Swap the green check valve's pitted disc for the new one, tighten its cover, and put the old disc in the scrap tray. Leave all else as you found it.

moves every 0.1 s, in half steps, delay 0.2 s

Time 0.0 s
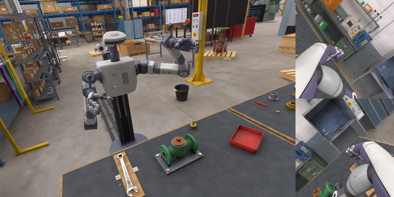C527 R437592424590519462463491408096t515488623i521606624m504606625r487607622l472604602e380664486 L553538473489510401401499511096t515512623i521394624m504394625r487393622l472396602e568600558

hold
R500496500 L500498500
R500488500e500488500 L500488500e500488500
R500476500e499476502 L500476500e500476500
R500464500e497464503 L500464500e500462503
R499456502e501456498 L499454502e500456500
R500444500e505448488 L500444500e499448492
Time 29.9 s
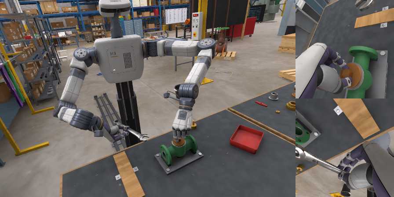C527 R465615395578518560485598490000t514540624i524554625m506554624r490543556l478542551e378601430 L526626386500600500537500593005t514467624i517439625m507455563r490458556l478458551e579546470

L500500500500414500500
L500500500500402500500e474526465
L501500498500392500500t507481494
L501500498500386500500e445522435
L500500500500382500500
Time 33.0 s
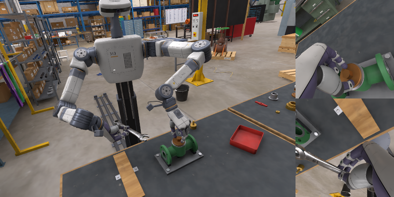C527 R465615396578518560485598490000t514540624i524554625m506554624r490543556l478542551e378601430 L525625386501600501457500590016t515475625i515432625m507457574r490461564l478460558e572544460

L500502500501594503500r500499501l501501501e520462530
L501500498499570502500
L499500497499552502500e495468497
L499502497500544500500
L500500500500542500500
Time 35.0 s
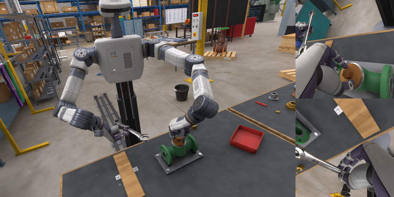C527 R465615395578518560485598490000t514540624i524553625m506554624r490543556l478542551e378601430 L525625386499600500582501442015t516475624i515432625m507457574r490460566l479461560e553560446

Lt499500500
hold
hold
L501500498500484500500t500496500i499503500
L499500497500472500500t501495500i500505500
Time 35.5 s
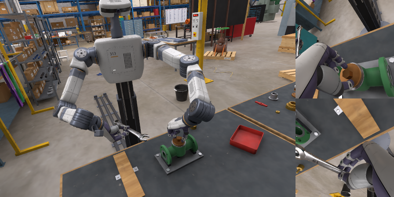C527 R466614396578518560485598490000t514540624i524553625m506554624r490543556l478542551e378601430 L526625386500600500573500431015t515475624i515432625m507457574r490460566l479461560e549559443

L502500501500476500500t500495500i500505500
L502500501500488500500t500495500i500505500
L500500500500494500500t500496500i501505500
L498500499500496500500t500495500i500501500
L500502500500496500500t500496498i501506498
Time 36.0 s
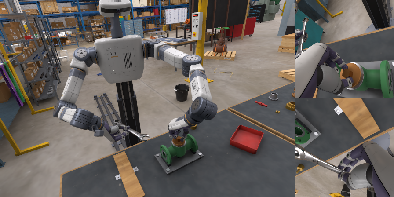C527 R466614396578518560485598490000t514540624i524553625m506554624r490543556l478542551e378601430 L526625386500600500582500443007t515468625i515437626m507457574r490460566l479461560e553559446

L500502500500494500500t501489496i502513496m500500497r500500497l500500498
L500500500500478500500t502483493i503519493
L500500500500458500500t502482494i503519493m500500497r500500497l501500497e540494527
L502500501500426500500m500500497r500500497
L502500501498398499500m500500497r500500497l501499497
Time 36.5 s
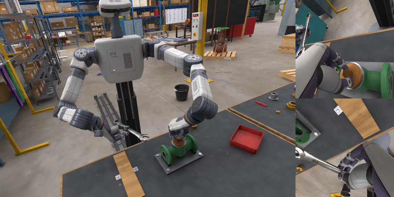C527 R465615395578518560485598490000t514540624i524553625m506554624r490543556l478542551e378601430 L526625386500600500588500452004t515467624i516439625m507457571r490460564l479461558e555560447

L503500499498384499500m500500497r500500497e591486587
L503500499499382502500t504482494m500500497r500500497l500500498
L501500498499396502500t505482494m500500497r500499497l500500498e556466563
Rt506542475i493472483 L501500498497416501500
L501500498498428499500m500500497l500499498e521446523
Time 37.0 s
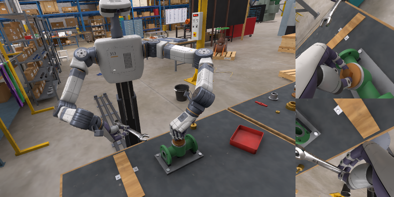C527 R465615396578518560485598490000t514540624i524553625m506554624r490543556l478542551e378601430 L526625386500600501590499544005t513467624i516439625m507456566r490460559l479460553e576555467

L501500498500430500500i502517494r499499498
L502500501500436500500
L502500501500440500500i503517494m500499499r500499499l500499499e502474501
L500500500500442500500
L500500500499440502500
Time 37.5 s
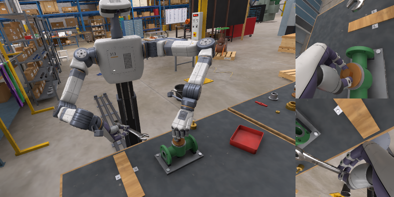C527 R465614395578518560485598490000t514539624i523553625m506554624r490543556l478542551e378601430 L526625386501600500552499586005t514467624i515439625m507456563r490458556l478459551e579544469

Rt507543474i493474484m499479487 L500500500500432500500t505482494r499499499
L500500500500422500500
L501500498500414500500e483526477
L501500498500400500500
L501500498500384500500e450520438
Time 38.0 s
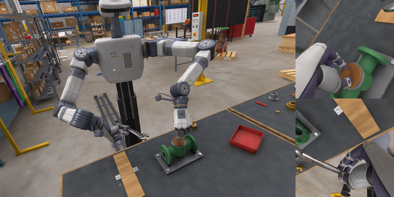C527 R465615395578518560485598490000t514539624i524552625m506554624r490543556l478542551e378601430 L526625386500600500494500600005t514467624i516439625m507455563r490458556l478459551e578548468

L500500500500378500500
L499500497501376498500
L499500497501376498500e422530431
L501500498501376498500
L501500498501376498500e418530445
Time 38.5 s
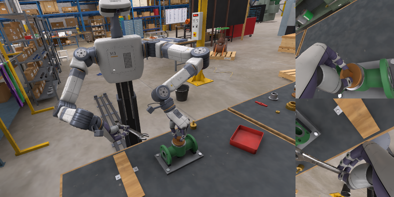C527 R465615396578518560485598490000t514539624i524552625m506554624r490543556l478542551e378601430 L526625386499600500412500547005t514468624i516439625m507455563r489458556l478459551e563555452

L500500500503380499500t507481493i502516494r500499500e423516453
L500500500502402501500e437492460
L500500500502430501500e453476469
L500500500500460500500
hold
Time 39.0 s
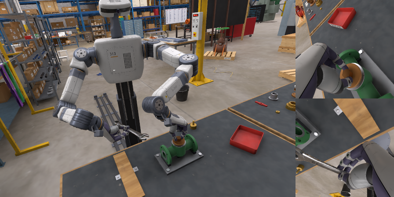C527 R465615395578518560485598490000t514539624i524552625m506554624r490543556l478542551e378601430 L526625386500600500408500461005t515468624i515439625m507455563r490457556l478459551e547556441

Rt508543473 L501500498
hold
Lt505482495i503515495
Lt502491498i501507498
L501500498501502503500t500501500i499500500
L501500498501514503500t500502500i499498500
L500500500500530500500t501504500i500496500
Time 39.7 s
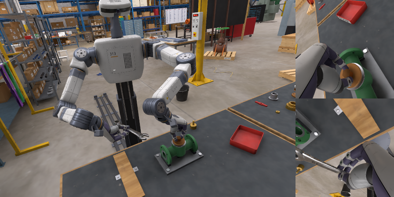C527 R465614396578518560485598490000t514539624i524552625m506554624r490543556l478542551e378601430 L526625386500600500410500455007t515468624i515438625m507455563r490457556l478459551e545556441

L500500500500558500500t501505500i500495500m500500502r500502502l500501501e531478515
L500500500500588500500i500495500m500500504r500501504l500501503
L500500500500608500500t500503500i500495500m499500506r500503504l501503504e561462534
L501502503500614500500i500498500m499500506r500501506l501501505
L501500503500616500500r500500504e572464552
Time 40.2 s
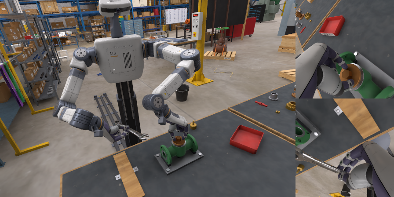C527 R465615395578518560485598490000t514539624i524552625m506554624r490543556l478542551e378601430 L526625386500600500401500510016t516474624i515432625m507456567r490459559l478460554e554550445

L500500500500614500500i500501500r500500504l500500502
L500500500502614501500m500500502r500500502l500500502e568474563
L500500500502614501500m500500502r500500502
L499500502499614502500m500500502l501500502e554480563
L499502502499610502500i500501500m500500502r500500501
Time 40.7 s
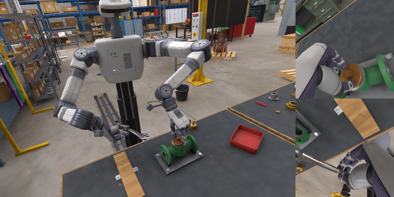C527 R465615396578518560485598490000t514539624i524552625m506554624r490543556l478542551e378601430 L526625386501600501454499589017t515475624i515431625m506456572r490459565l478461558e571543459

L500502500499596502500e520464530
L501502498499572502500
L499502497501552503500m500500501
L498502499502544501500i500501500e489466491
L500500500500542500500
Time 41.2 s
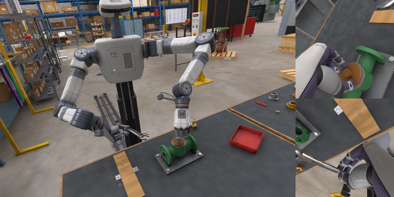C527 R466615396578518560485598490000t514539624i524552625m506554624r490543556l478542551e378601430 L526625386500600500526500597016t515475624i515431625m506456574r490459566l479461560e576536466

L501500498500542500500i500501500e496494495
L499500497500544500500e513538510
L498502499500548500500e523574520
L501502503500550500500
L503500502500550500500e510576515
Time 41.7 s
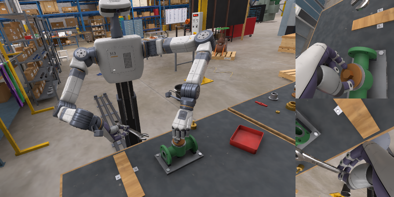C527 R465615395578518560485598490000t514539624i524552625m506554624r490543556l478542551e378601430 L525625386501600500560500580016t515475624i515432625m506456574r490459566l479461560e577539467

L500500500500556500500e500578504
Rt509544473i493474484 L500500500500574500500
L500502500500594500500i500499500
L500502500500608500500
L497502501500614500500
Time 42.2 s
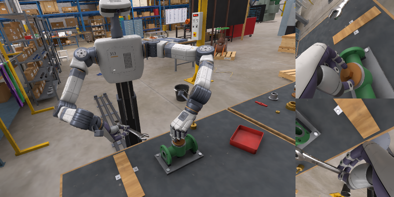C527 R466615396578518560485598490000t514539624i524552625m506554624r490543556l478542551e378601430 L526625386501600500590499543016t515475624i515432625m506456574r490459566l479461560e577553468

L497502501500616500500i500501500
L499500502501614498500e399502414
L500500500501594498500t499500500
L501500498501570498500e428488453
L503500499501540498500
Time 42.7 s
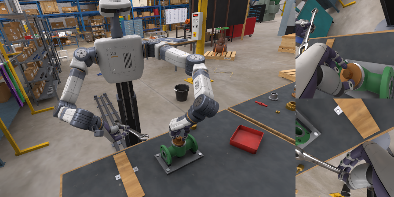C527 R465615396578518560485598490000t514539624i523552625m506554624r490543556l478542551e378601430 L525625386499600500584501445016t516475624i515432625m506456574r490459566l479461560e554560447

hold
L502500501
hold
hold
Lt500495500i500505500
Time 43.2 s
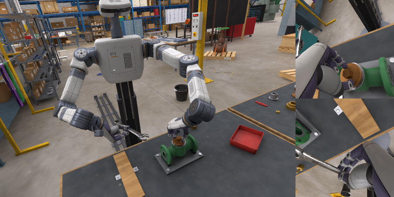C527 R466615396578518560485598490000t514539624i523552625m506554624r490543556l478542551e378601430 L525625386499600500573501432016t515475624i515432625m506456574r490459566l479461560e549559443

L500500500498498499500
L502500501498496499500i500505500
L503500499500496500500t500496500i500506500
L500502500500496500500t500496500i501506500
L498502499500496500500t500496500i500501499
L500502500500496500500t500497499i501506498
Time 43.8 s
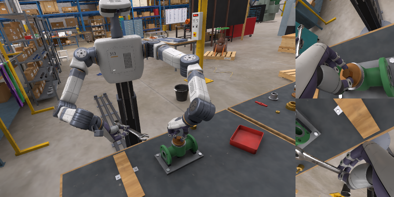C527 R466615396578518560485598490000t514539624i523552625m506554624r490543556l478542551e378601430 L526625386500600500574500433007t515469624i515437626m506456574r490459566l479461560e550559444

L501502498500494500500t501490497i502512496m500500498r500500498l500500498
L500500500500480500500t502484494i503519494m500500497r500500497
L500500500500460500500t502482494i503520493m500500497r500500497l501500497
L503500499500430500500m500500497r500500497e566498546
L501500498500404500500m500500497r500500497l501499497
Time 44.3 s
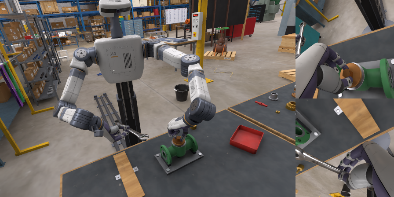C527 R465615396578518560485598490000t514539624i523552625m506554624r490543556l478542551e378601430 L525625386500600500581500441005t515468624i516439625m506456572r490459564l479461558e554559446

L503500499500390500500m500500497r500500497e594488582
L503500499497384501500m500500497r500500497l500500498
L503500499497386501500t504482494m500500497r500499497l500500498e573472575
L503500499497392501500
L503500499499410502500m500500497r500499498l500499498e532446534
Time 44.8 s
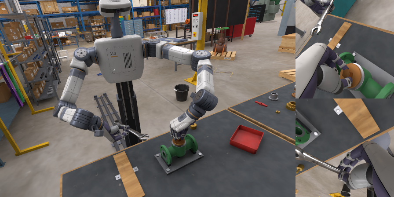C527 R465615396578518560485598490000t514539624i523552625m506554624r490543556l478542551e378601430 L525625386501600500598499522005t514468624i515439625m506456567r490460559l479460554e574556464

L503500499499428502500
L503500499500440500500
L502502501500442500500m500499498r500499499l500499499
L502502501500442500500e500474500
L502502501500442500500
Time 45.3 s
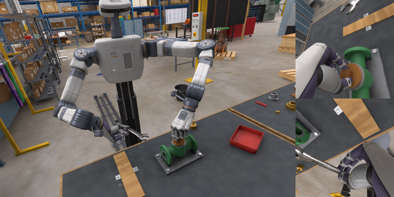C527 R465615396578518560485598490000t514539624i523552625m506554624r490543556l478542551e378601430 L525625386500600500566500575005t514468624i515440625m507456564r490459557l478459552e579545469

L502502501500442500500
L502502501500442500500
L502502501500428500500
L502500501500410500500
L500500500500396500500e467528456
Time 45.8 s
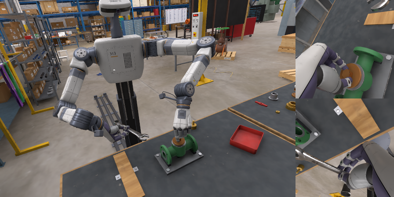C527 R465615395578518560485598490000t514539624i523552625m506554624r490543556l478542551e378601430 L525625386500600500518500598006t514468624i515439625m507454563r490458556l478459551e578545469

L501500498500390500500t505482494r499499499
L500500500501386498500e441520433
L500500500501384498500
L500500500501384498500e424520430
L500500500500384500500i503517494
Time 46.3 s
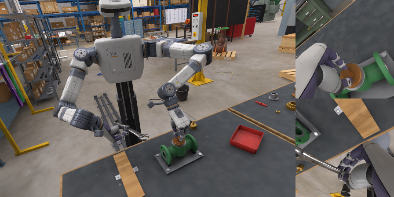C527 R465614396578518560485598490000t514539624i523552625m506554624r490543556l478542551e378601430 L526625386500600500434500575006t515468624i516440625m507454563r490457556l478459551e567551456

L500500500500384500500
L500500500502384501500e427530455
L500502500502396501500e435510461
L500502500502418501500e449488469
L500500500500446500500t506481494
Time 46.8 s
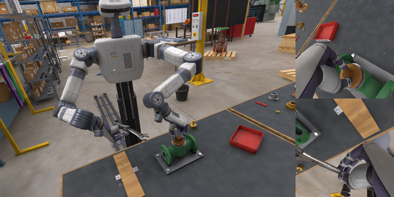C527 R465614396578518560485598490000t514539624i523552625m506554624r490543556l478542551e378601430 L526625386500600500401500486006t514468624i516440625m507455563r490457556l478459551e550557443

L500500500500474500500e480490487
Rt509544472i494474485m499480488
hold
hold
Lt505485496i502513496
